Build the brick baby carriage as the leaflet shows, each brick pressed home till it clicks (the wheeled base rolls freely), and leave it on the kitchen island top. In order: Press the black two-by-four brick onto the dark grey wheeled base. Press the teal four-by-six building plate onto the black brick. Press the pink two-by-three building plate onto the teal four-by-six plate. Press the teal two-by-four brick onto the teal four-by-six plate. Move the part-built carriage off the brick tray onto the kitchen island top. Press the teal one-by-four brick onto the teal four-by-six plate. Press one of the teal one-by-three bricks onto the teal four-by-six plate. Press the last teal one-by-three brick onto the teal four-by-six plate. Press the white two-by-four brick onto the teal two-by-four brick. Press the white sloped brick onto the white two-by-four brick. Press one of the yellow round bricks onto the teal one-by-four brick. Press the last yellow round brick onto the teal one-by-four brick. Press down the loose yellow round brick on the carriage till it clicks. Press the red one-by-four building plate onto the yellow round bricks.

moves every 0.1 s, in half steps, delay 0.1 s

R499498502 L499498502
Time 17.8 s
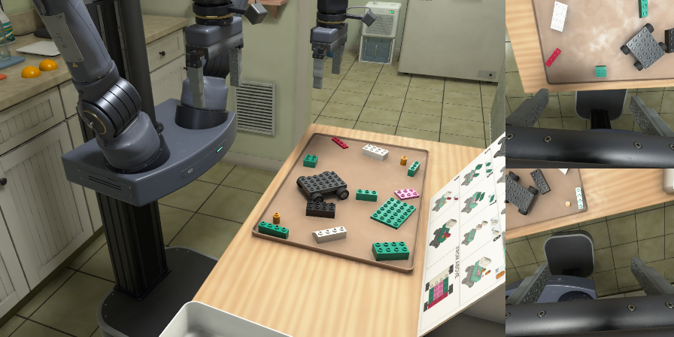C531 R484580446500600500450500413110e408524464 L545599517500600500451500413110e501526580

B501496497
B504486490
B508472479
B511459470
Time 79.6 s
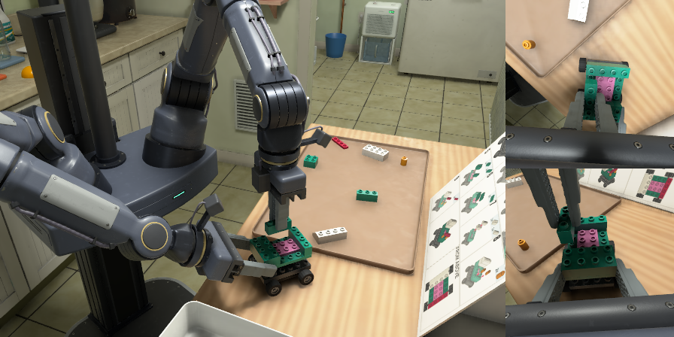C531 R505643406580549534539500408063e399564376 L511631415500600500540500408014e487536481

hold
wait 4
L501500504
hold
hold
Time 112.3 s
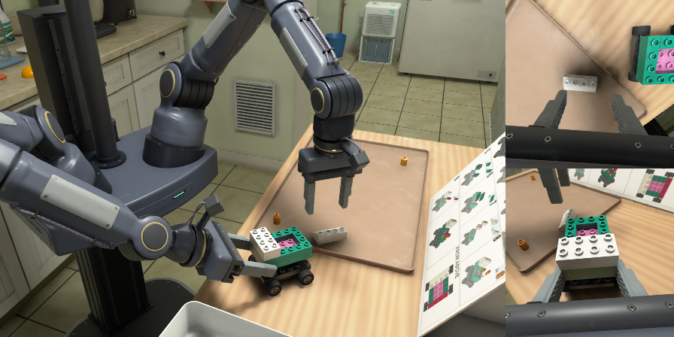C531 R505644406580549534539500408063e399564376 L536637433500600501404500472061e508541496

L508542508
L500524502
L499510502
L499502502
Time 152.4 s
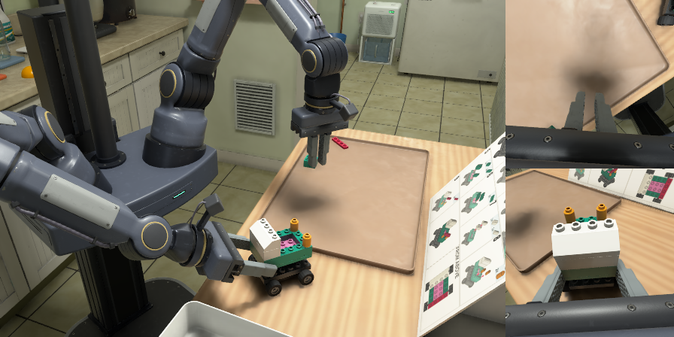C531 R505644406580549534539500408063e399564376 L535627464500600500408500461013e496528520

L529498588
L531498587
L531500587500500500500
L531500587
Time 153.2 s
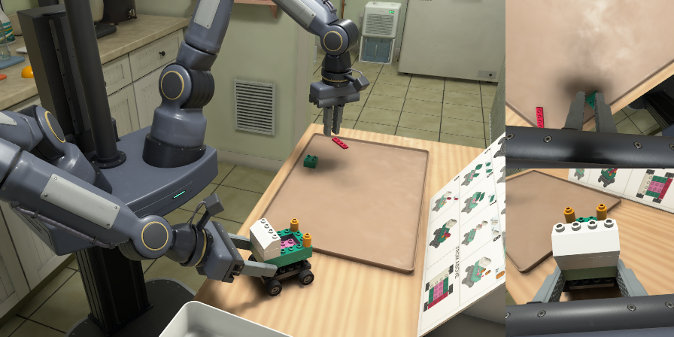C531 R505644406580549534539500408063e399564376 L548627502500600500408500461013e491526535

L529504588
L531516585
L531532589
L529550586
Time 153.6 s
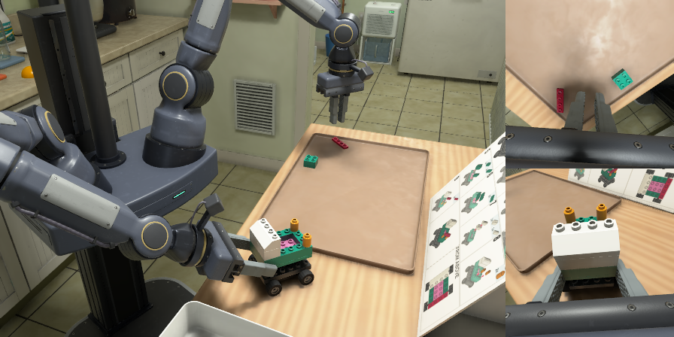C531 R505644406580549534539500408063e399564376 L555628520500600500408500461013e491527537

L527562580
L521564563
L515560546
L508550527
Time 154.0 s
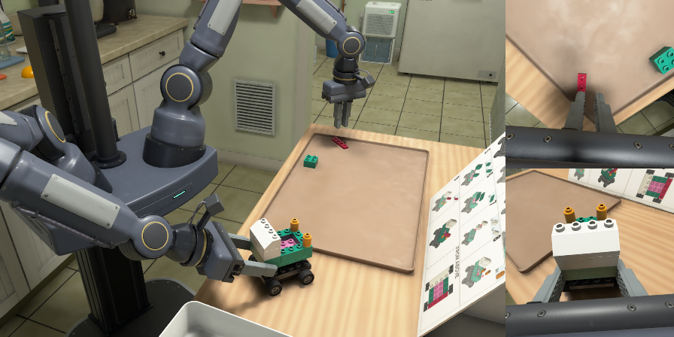C531 R505644407580549534539500408063e399564376 L561641536499600500408499461013e500532537

L503534512
L499518502
L498508500
hold
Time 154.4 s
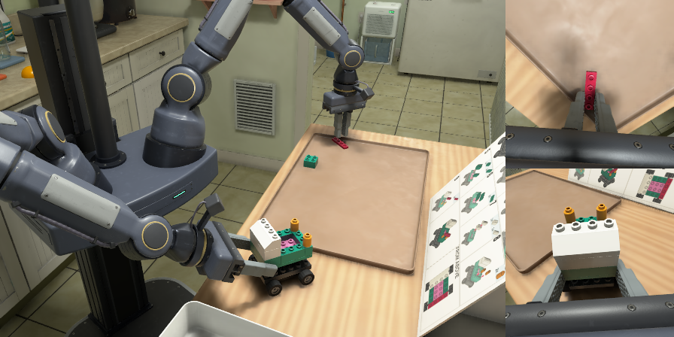C531 R505644407580549534539500408063e399564376 L562649540500600500408500461013e506535537

hold
hold
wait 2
L496498499
hold
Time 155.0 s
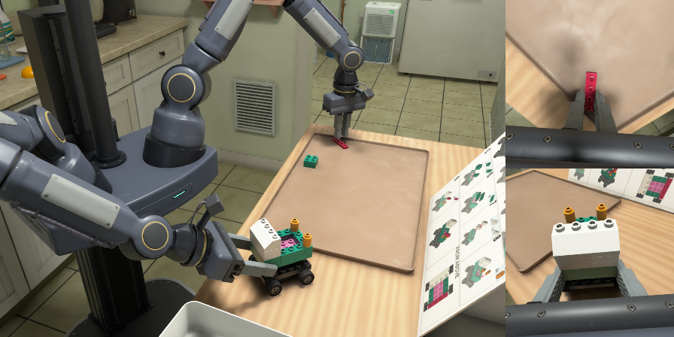C531 R505644407580549534539500408063e399564376 L562649540500600500408500461013e506535537

hold
hold
L500506500
L500512502
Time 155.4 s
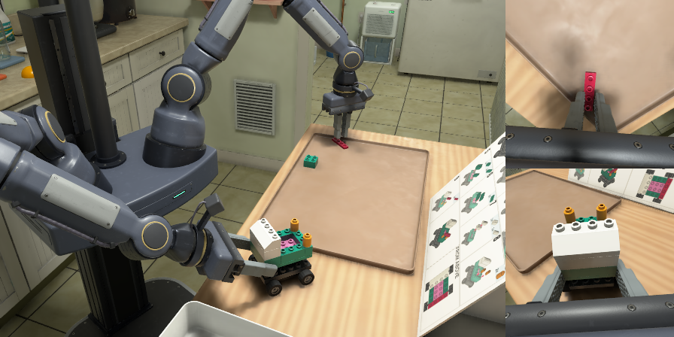C531 R505644407580549534539500408063e399564376 L562649540500600500408500461013e506535537

L499518502
L498518500
L498514500
L498508500
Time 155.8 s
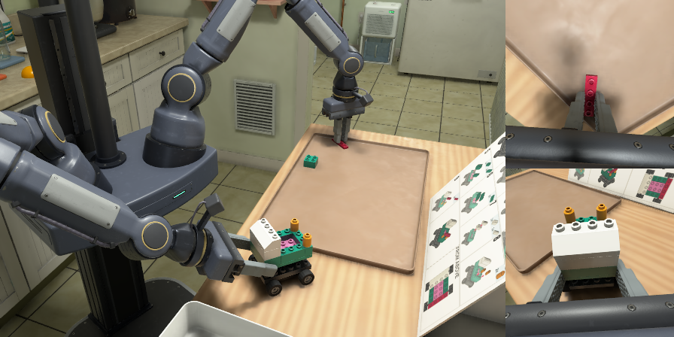C531 R505644407580549534539500408063e399564376 L562653540500600500408500461013e508537537

hold
hold
L498500500500500500487
hold
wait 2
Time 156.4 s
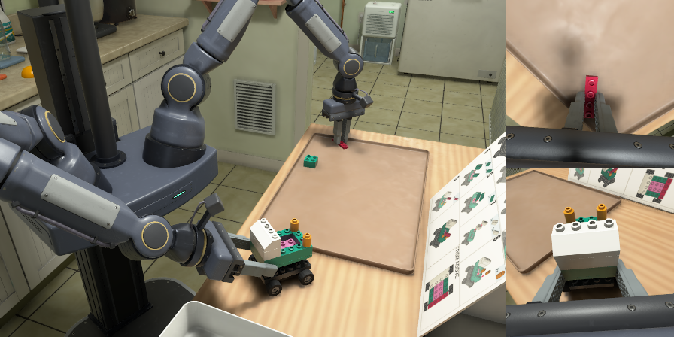C531 R505644407580549534539500408063e399564376 L562654540500600500408500461013e509537537

hold
hold
hold
L498494500
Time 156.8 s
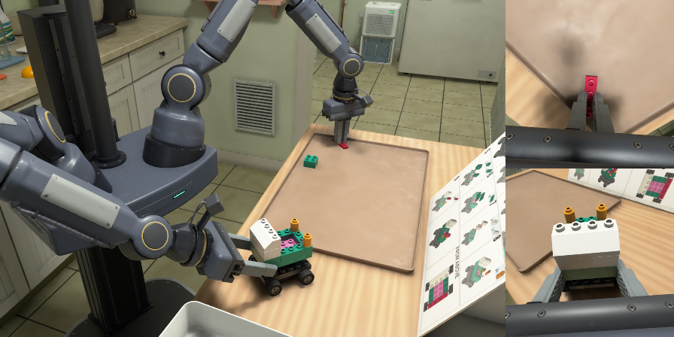C531 R505644407580549534539500408063e399564376 L562654540500600500408500461008e509537537

L498486500
L498466499
L494448493
L491434480
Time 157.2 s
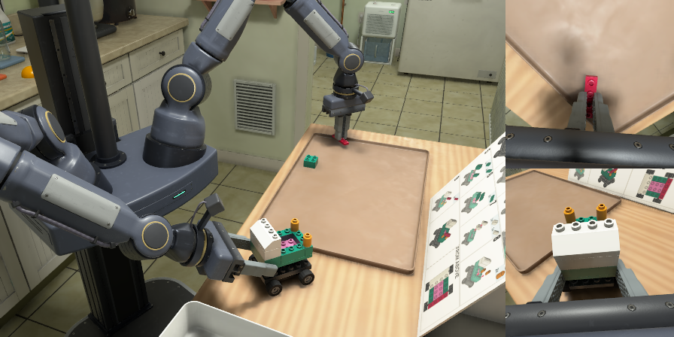C531 R505644407580549534539500408063e399564376 L562649540500600500408500461008e507536537

L487426464
L481424445
L475428428
L470440419
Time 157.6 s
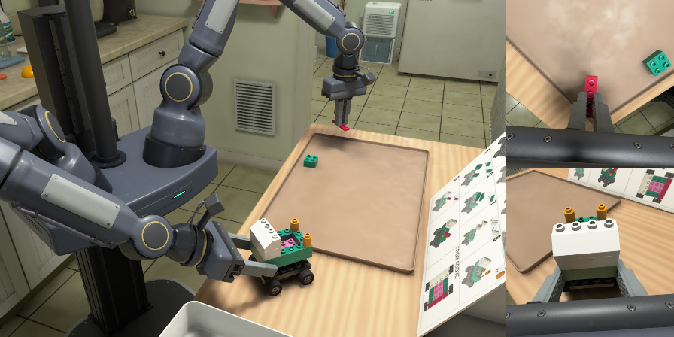C531 R505644407580549534539500408063e399564376 L559634530500600500408500461008e497530537

L470456419
L470474417
L469490415
L469498413498500500500
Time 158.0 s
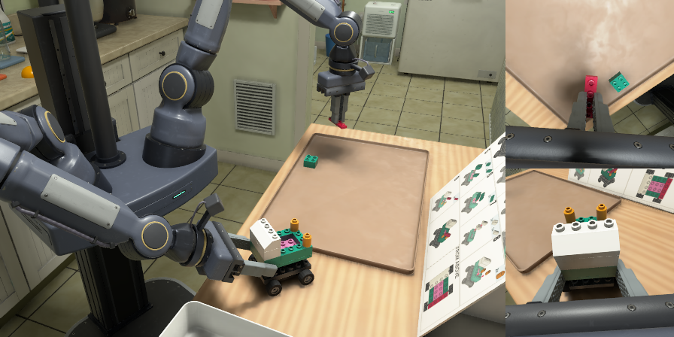C531 R505644407580549534539500408063e399564376 L553626513500600501408500461008e490526537

L469498413
L469498415
L472500416
L472500416
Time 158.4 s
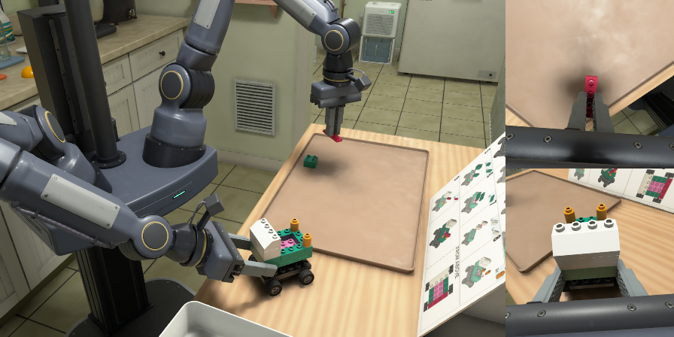C531 R505644407580549534539500408063e399564376 L547626494500600500408500461008e491526533

L472498416
L469498415
L470500417
L470500417
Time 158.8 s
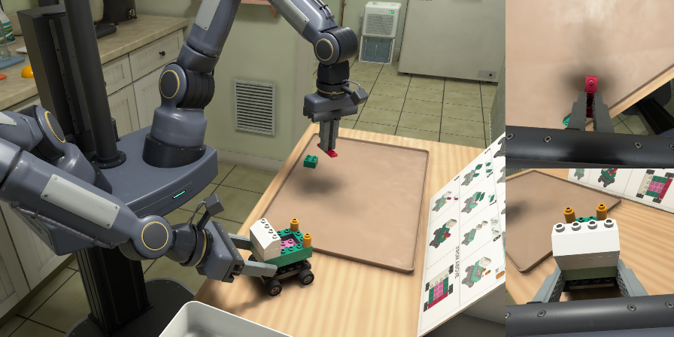C531 R505644407580549534539500408063e399564376 L541626476500600500408500461008e495527527

L472498416
L469498415
L470498417
L470500417
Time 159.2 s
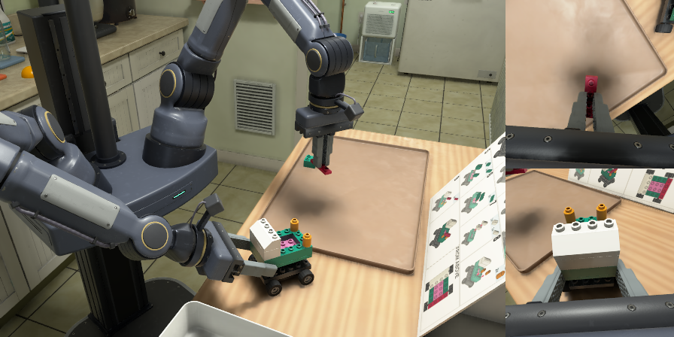C531 R505644406580549534539500408063e399564376 L535626457500600500408500461008e498529517

L471500414
L472500416500500498500
L470498417
L470498419
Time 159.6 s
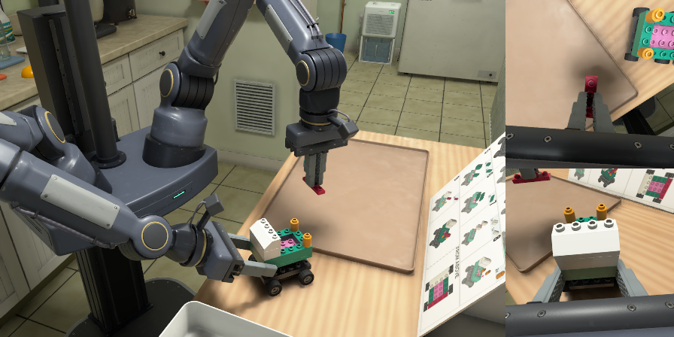C531 R505644406580549534539500408063e399564376 L529626439500600500408501461008e500532505

L471498414
L472500418
L474500424
L478500442
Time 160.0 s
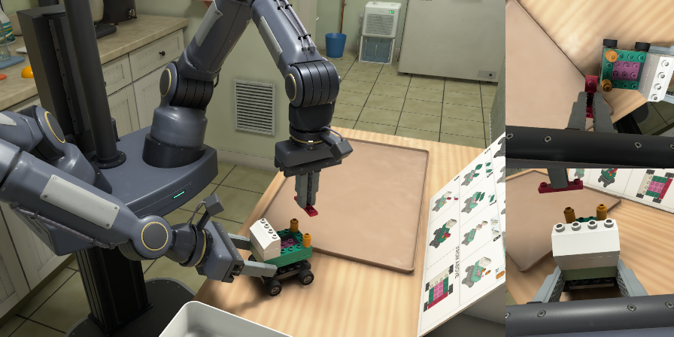C531 R505644406580549534539500408063e399564376 L523626421500600500408501461008e499536492

L486498460
L492500477
L496506491
L498508500
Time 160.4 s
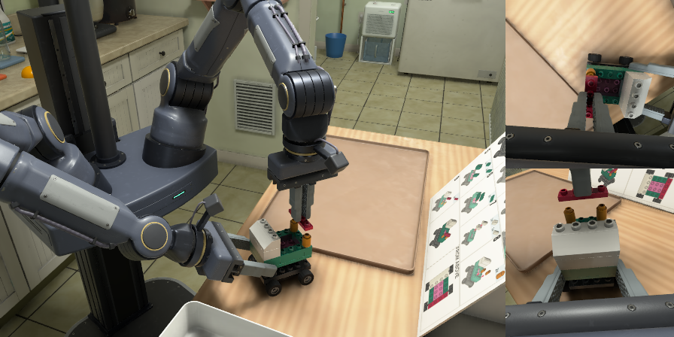C531 R505644406580549534539500408063e399564376 L520626413501600500408501461008e498540484

L500508502
L500506502
L500504502
hold
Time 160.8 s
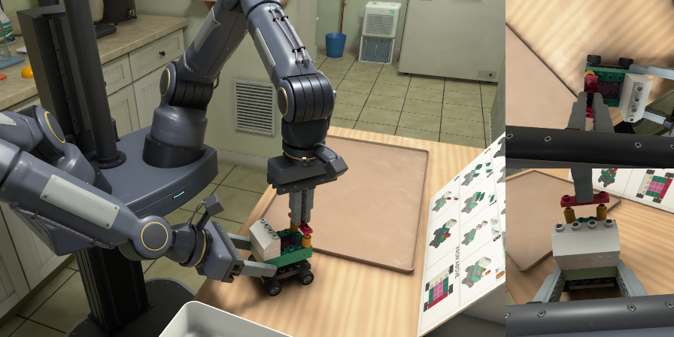C531 R505644406580549534539500408063e399564376 L520628413501600500408500461008e499540483

hold
L499500502
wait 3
L501500504
hold
hold
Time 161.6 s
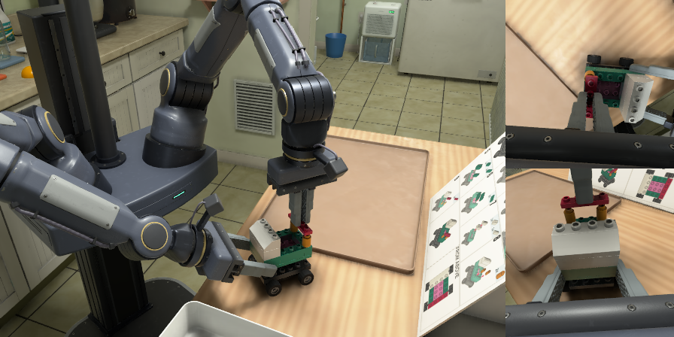C531 R505644406580549534539500408063e399564376 L520628413501600500408501461008e499541483

hold
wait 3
L499502504
L499506504
L499508502
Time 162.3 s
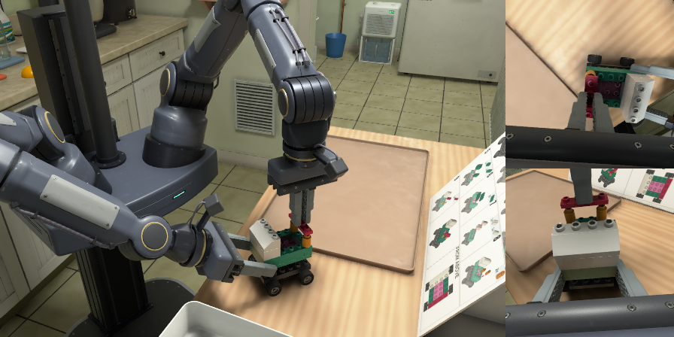C531 R505644406580549534539500408063e399564376 L520629413501600500408501461008e499541483

L500506502
hold
L502502501
L500502502
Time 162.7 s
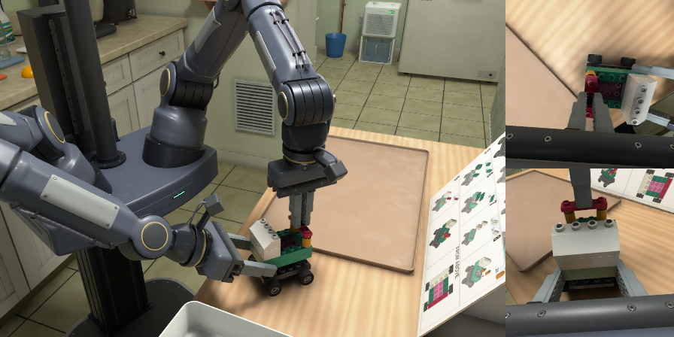C531 R505644406580549534539500408063e399564376 L520630413501600500408500461008e499541483

L499502504
L497500503
L494500501
L496504501
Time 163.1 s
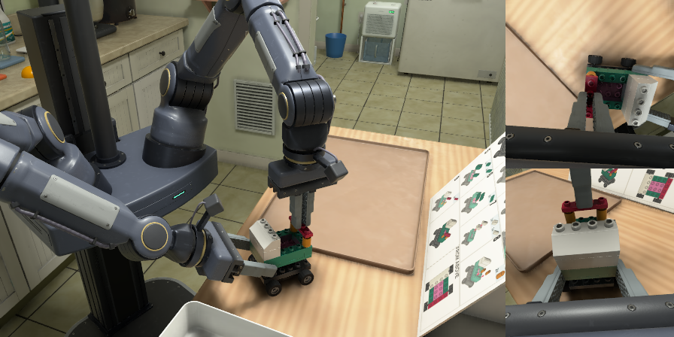C531 R505644406580549534540500408063e399564376 L521630413501600500408501461008e499541483

L499508502
L501512504
L499514504
L499512502
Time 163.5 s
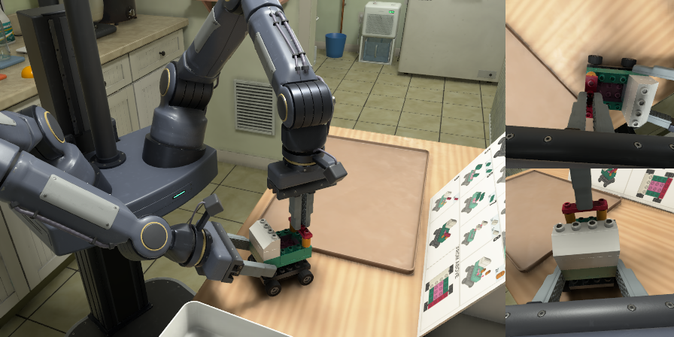C531 R504644406580549534539500408063e399564376 L521631413501600500408501461008e499541483

L499514502
L499516502
hold
hold
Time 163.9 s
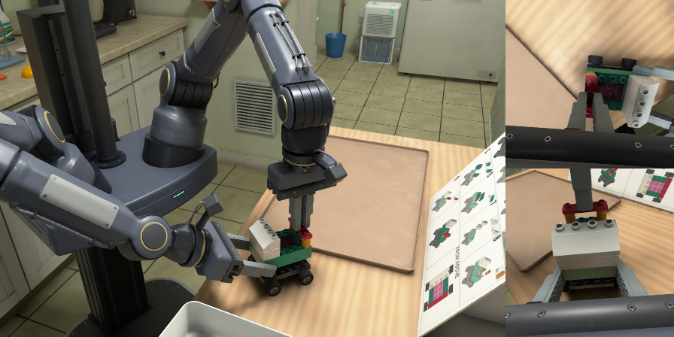C531 R504644406580549534539500408063e399564376 L520631413501600500408501461008e499541482

hold
L499512504500500500510
L499510504500500500505
L499508504
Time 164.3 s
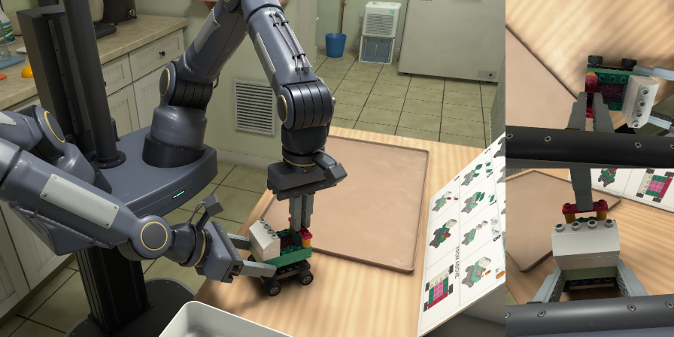C531 R504644406580549534539500408063e399564376 L520631413501600500408501461008e499541483

L499506502
hold
hold
hold
